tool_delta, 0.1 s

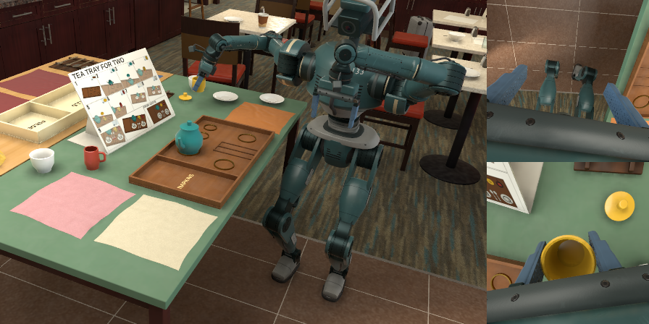R -149 698 1870, -41 91 -2, -5 0 100, 57. L 320 552 1284, 0 100 0, -87 0 50, 110. Base. Camera 810, 4 49 87, 100 -8 0

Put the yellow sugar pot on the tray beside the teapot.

R493456498507499486495 L500500499500500500500 B500500500
